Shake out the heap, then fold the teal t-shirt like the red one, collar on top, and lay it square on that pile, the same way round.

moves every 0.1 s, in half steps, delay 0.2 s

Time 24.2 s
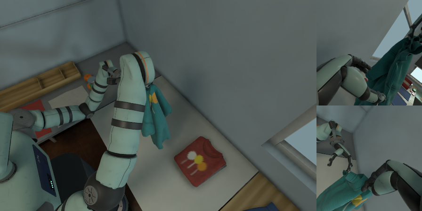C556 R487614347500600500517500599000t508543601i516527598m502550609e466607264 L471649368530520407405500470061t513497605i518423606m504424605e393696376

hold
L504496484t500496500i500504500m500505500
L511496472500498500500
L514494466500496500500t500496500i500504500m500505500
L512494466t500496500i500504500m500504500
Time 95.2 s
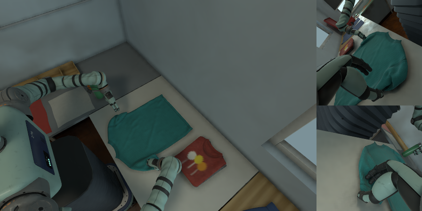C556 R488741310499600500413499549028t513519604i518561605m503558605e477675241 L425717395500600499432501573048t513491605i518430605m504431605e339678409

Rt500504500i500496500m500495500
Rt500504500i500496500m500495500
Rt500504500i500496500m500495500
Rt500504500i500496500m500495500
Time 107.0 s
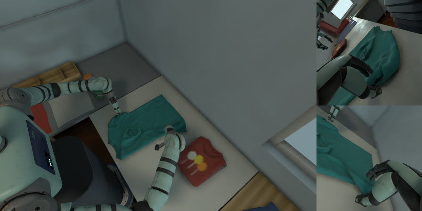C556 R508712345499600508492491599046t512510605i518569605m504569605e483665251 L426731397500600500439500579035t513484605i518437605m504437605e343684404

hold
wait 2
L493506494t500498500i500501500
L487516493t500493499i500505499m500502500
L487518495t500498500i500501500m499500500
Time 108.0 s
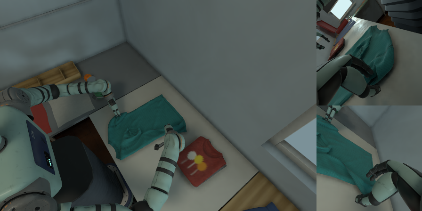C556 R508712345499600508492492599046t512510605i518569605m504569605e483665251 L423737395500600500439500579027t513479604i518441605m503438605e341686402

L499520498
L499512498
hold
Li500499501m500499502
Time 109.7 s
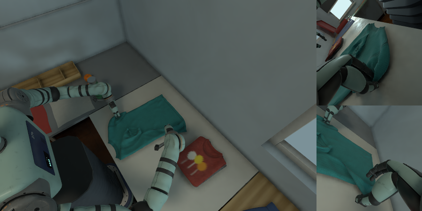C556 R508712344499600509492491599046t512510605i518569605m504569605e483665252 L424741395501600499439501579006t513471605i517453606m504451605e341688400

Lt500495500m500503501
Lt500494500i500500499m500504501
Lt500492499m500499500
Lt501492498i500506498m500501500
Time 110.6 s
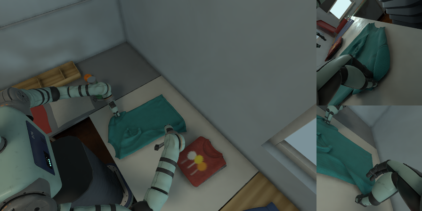C556 R508712344499600508492491599046t512510605i518569605m504569605e483665252 L423741395500600500439500579000t511468606i515457606m503456604e341688400

hold
Li498514494
hold
L492498500498496500500
L481482502495484497500e469502491
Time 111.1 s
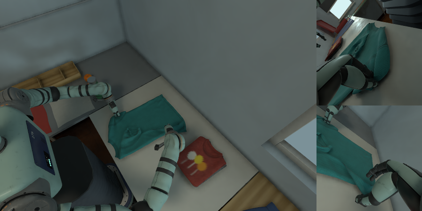C556 R508712344499600508492492599046t512510605i518569605m504569605e483665252 L423741395500600500439500579000t512469606i516458605m503456604e341688400

L475466502493472494500
L475458500492470492500
L481456491494480492500
L494456484497496497500
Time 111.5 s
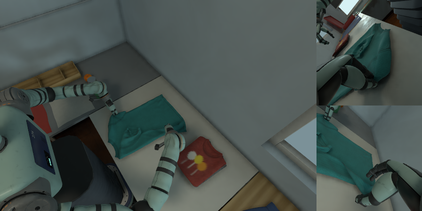C556 R508712345499600508492492599046t512510605i518569605m504569605e483665252 L419735395505600495426507567000t511469606i516458605m503456604e331687398

L506460477498510500500
L512460474500514500500
L512462474500514500500
L513466470500516500500
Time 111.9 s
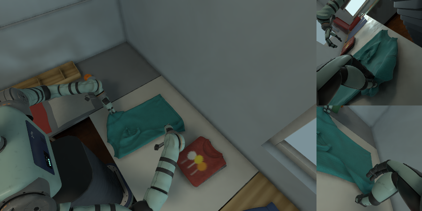C556 R508712345499600508492492599046t512510605i518569605m504569605e483665252 L420727391506600494429508569000t511469606i516458605m503456604e331684401

L517470465501518502500
L521474464505520503500
L523480462505520503500
L524482460505522505500
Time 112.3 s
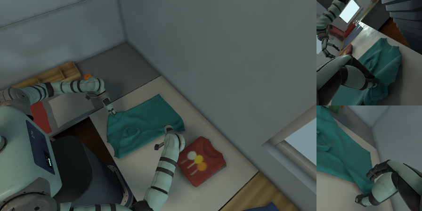C556 R508712345499600508492492599046t512510605i518569605m504569605e483665252 L424721384504600496439506579000t511469606i516458605m503456604e338682405

L524484460505522505500e554502505
L524488460505522503500
L522492458505520503500
L522496458508520502500
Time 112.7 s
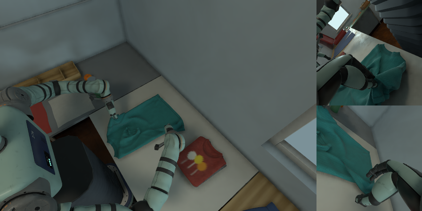C556 R508712345499600508492492599046t512510605i518569605m504569605e483665252 L429718376500600500452500588000t511469606i516458605m503456604e349682406

L524502460510520502500
L524504460507520504500
L522506458507520504500
L522508460510520502500
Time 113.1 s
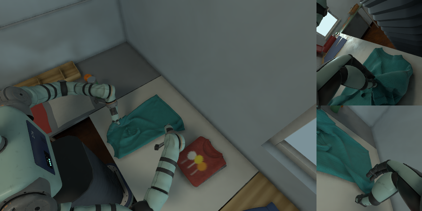C556 R508712345499600508492492599046t512510605i518569605m504569605e483665251 L435719367498600506467494594000t511469606i516458605m503457604e361682405

L521512462510518500500
L521518464510518500500
L519520463510518502500
L519522465510516502500e540512469
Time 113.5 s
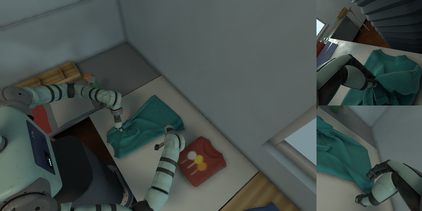C556 R508712345499600508492492599046t512510605i518569605m504569605e483665251 L440722359497599514481486597000t511469606i516458605m503457604e372683401

L516524467510516500500
L514528468508516500500
L513532472508516500500
L514534477509516498500
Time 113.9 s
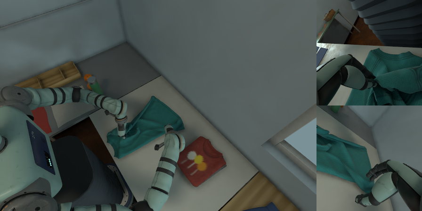C556 R508712345499600508492492599046t512510605i518569605m504569605e483665251 L444729352498598521494479598000t511468605i516458605m503459603e380685394

L509526481507512498500
L502510490502506499500
L499500498
hold
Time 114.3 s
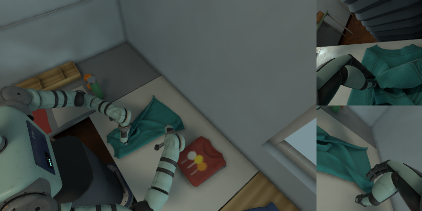C556 R508712344499600508492492599046t512510605i518569605m504569605e483665251 L447734348501597526503474597000t511467605i516458605m503460603e384686390

hold
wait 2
L498498501
hold
hold
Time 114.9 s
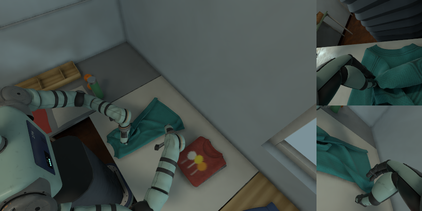C556 R508712345499600508492492599046t512510605i518569605m504569605e483665251 L447734348501597525503475597000t511467605i516458605m503460603e384687390

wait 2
L498496500
L500496500500498500500
L507498504498488500500
L515498506496478499500
L519498507496474499500
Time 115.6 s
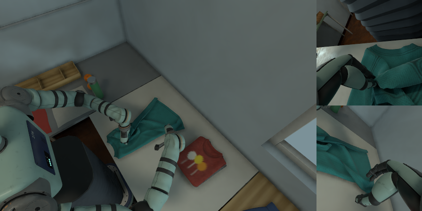C556 R508712345499600508492492599046t512510605i518569605m504569605e483665251 L447734349500597525501475597000t511467605i516458605m504460603e384687390

L520498509496472499500
L519498509496470499500
L517498506496472499500
L511498505498482500500
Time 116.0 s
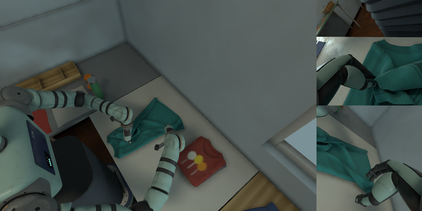C556 R508712345499600508492492599046t512510605i518569605m504569605e483665251 L451735350495598522481478596000t511467605i516458605m504460603e384687389

hold
hold
hold
hold
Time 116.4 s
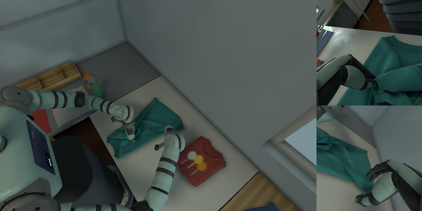C556 R508712345499600508492492599046t512510605i518569605m504569605e483665251 L454735351493598520470479593000t511467605i516458605m504460603e384687389

Lt504482493i501513495m500499501
Lt503495498i502500500m500489503
Lt502514500i503480502m500478503
Lt503523499i503474500m500475502
Lt502524499i502475500
Lt500515499i501486497m500488500
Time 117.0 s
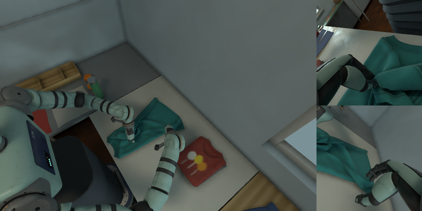C556 R508712345499600508492492599046t512510605i518569605m504569605e483665251 L453735351493598520470479593012t512472605i517450607m503446605e384687389

Lt500506500
hold
Lm500499500
hold
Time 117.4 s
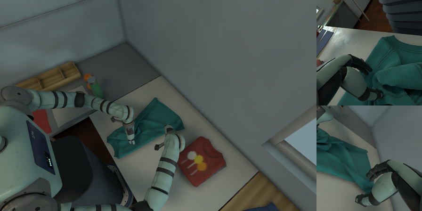C556 R508712345499600508492492599046t512510605i518569605m504569605e483665251 L453735351493598520470479593049t513492605i518430605m503430605e384687389

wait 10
L500466500495494497500
L503436503491488496500e496488516
L503432513491486496500
L501440523491484496500
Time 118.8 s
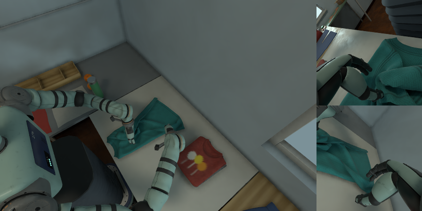C556 R508712345499600508492492599046t512510605i518569605m504569605e483665251 L454728351494599516466483592049t513492605i518430605m503430605e383686391

L501454539491478496500
L501464554493474496500
L500468560493472496500
L499468564493472494500
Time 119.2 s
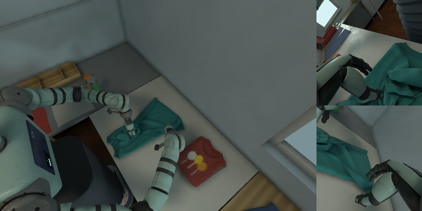C556 R508712345499600508492491599046t512510605i518569605m504569605e483665251 L455718359495599509451490587049t513492605i518430605m503430605e379683397

L501470566493472494500
L501472566493470494500
L503476566493470494500e476498513
L505480567493472494500e482498508
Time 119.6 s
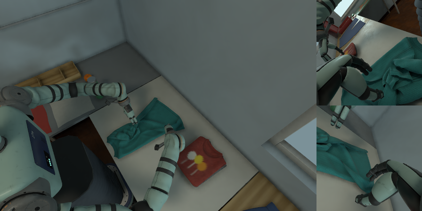C556 R508712345499600508492492599046t512510605i518569605m504569605e483665251 L455712374498600502433497574049t513492605i518430605m503430605e372680403

L508488568495474495500e488496507
L512492569499474496500
L515496567499474496500
L515496567499474496500
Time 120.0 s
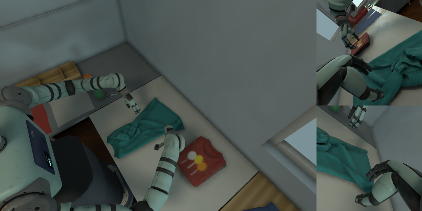C556 R508712345499600508492492599046t512510605i518569605m504569605e483665251 L458709389502600498419502558049t513492605i518430605m503430605e368680405

L515496567499474496500
L515496567499474494500
L515496567499474494500
L514498563499476496500
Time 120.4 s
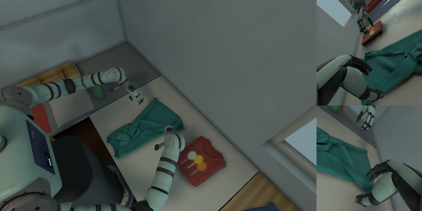C556 R508712345499600508492492599046t512510605i518569605m504569605e483665251 L462709405506600497409506541049t513492605i518430605m503430605e368678406

L508498537500484498500
hold
L498496500
L499496498500500498500
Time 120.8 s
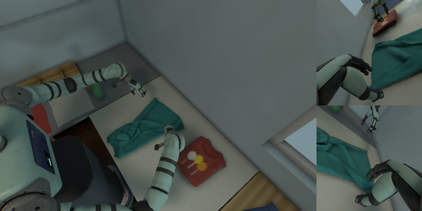C556 R508712345499600508492492599046t512510605i518569605m504569605e483665251 L464709414508600497405508530049t513492605i518430605m503430605e369677406

hold
hold
hold
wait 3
L499496498
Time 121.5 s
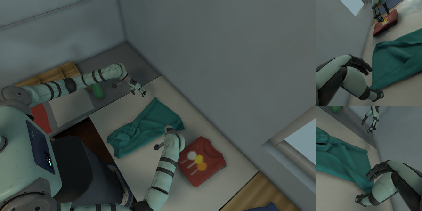C556 R508712345499600508492492599046t512510605i518569605m504569605e483665251 L464709413508600497405509530049t513492605i518430605m503430605e368678406

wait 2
L499496498e500488508
Le493460529
Le492438543
Le494430542
Le500430535
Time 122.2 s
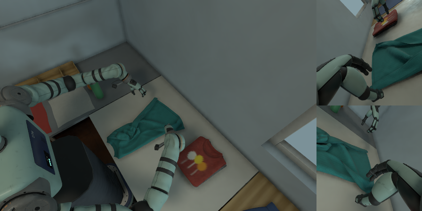C556 R508712345499600508492492599046t512510605i518569605m504569605e483665251 L464709413508600497405509530049t513492605i518430605m503430605e367670412

L499496498e506430528
Le511430523
Le519434517
Le520436511
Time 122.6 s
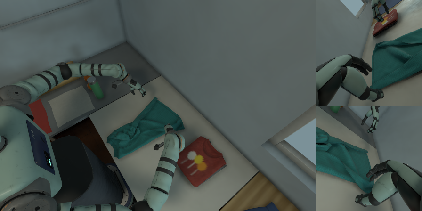C556 R508712345499600508492492599046t512510605i518569605m504569605e483665251 L464709413508600497405509530049t513492605i518430605m503430605e366658418

Le521440507
Le526446502
Le527448498
L496496499e523462497
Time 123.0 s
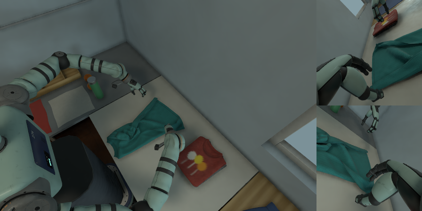C556 R508712345499600508492492599046t512510605i518569605m504569605e483665251 L464709413509600497405509530049t513492605i518430605m503430605e371640421

Le511488498
hold
hold
hold
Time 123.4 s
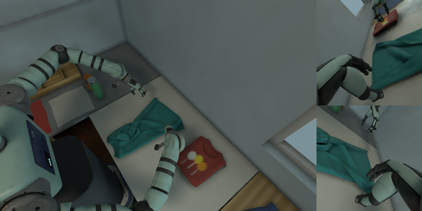C556 R508712345499600508492492599046t512510605i518569605m504569605e483665251 L464709413509600497405509530049t513492605i518430605m503430605e373635421

R511482513501500494500t500497500i500503500m500503500 L515484506504504499500t500502500i500498500m500498500
R525468524505500487500 L532472512507508496500
R530464530506502485500 L536468515510508494500
R530464530506502483500 L535468517510508494500
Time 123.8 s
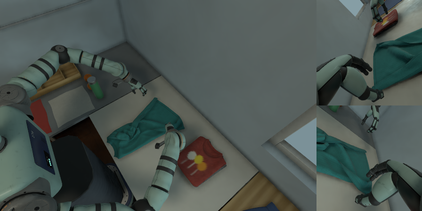C556 R511709348504599510492490599050t512508605i518571605m504571605e483664254 L467706415510600499406509533051t513493605i518429605m503429605e375635420

R528462529506500483500 L537468517510508494500
R528462527506500485500 L536468515510508492500
R530462530506502483500 L536466515510508492500
R528464529506502483500 L535468517512508495500
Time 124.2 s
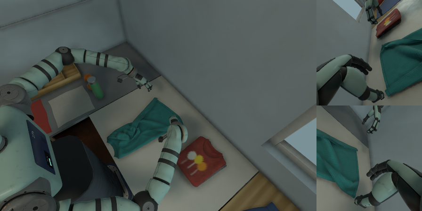C556 R518701355515598514491487599052t512507605i518572605m504572605e484660260 L476700419515599506409511539052t513493605i518429605m503428605e380636418

R528464527504500482500 L535468517512508495500
R526466527506500485500 L532470514510508494500
R515478516504502491500 L519480507
hold
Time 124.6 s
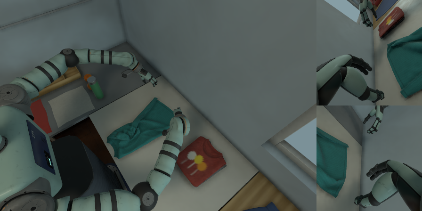C556 R525694362527595518490485598052t512507605i518572605m504572605e484657267 L484694424519597512412512546052t513493605i518429605m503428605e387637415

L499494498500500498500
L497496497
hold
R499498498 L499498498
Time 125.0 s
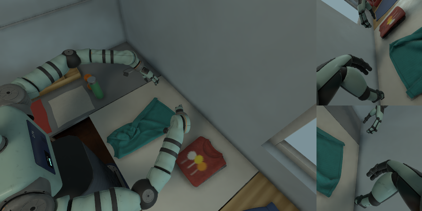C556 R526693362529594518490484598052t512507605i518572605m504572605e484656267 L485693424520597512412512547052t513493605i518429605m503428605e387637415

R499510498e498518510 L499510498e504532499
R498528500e498544510 L499528498e500570502
R498544500e502560509 L498544500e500592502
R500550498500500500500e502562507 L500550500e502594500
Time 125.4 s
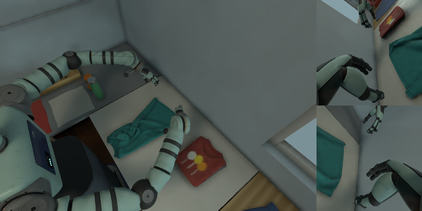C556 R526697362528594518490484598052t512507605i518572605m504572605e483661268 L485696424520597512412512547052t513493605i518429605m503428605e387645415

R500540498e505554503 L500542498500500500500e504578501
R499534498e510548502 L499534498e503568505
R497530495500500500500e510548500 L497530497e501566504
R497522497e512546501 L497522497e501564504
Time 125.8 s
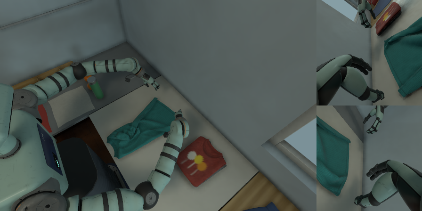C556 R526708363528594518490484598052t512507605i518572605m504572605e485674267 L485707424520597512412512547052t513493605i518429605m503428605e386662416

Re514536501 L497508497e502554507
R499496498500500498500 L499496498502500499500e504530501
L499492498
hold
